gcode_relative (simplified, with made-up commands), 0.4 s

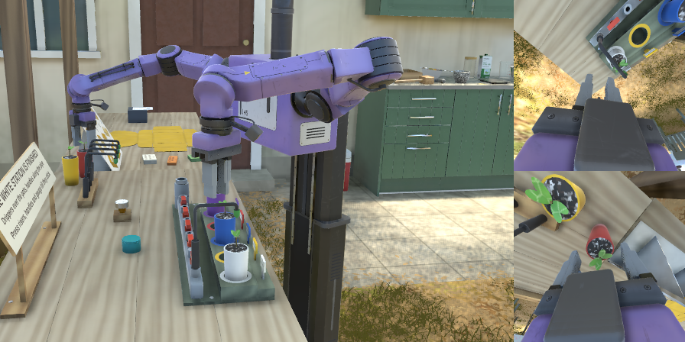R 432 -673 123, -1 0 -100, 31 -95 -1, 76. L 474 376 259, 0 0 -100, -96 -27 0, 26. Base. Camera 1025 1349 626, -53 -80 -28, -84 55 2

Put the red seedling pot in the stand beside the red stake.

T1 G91 G1 X-0.2 Y-0.1 Z-23.1
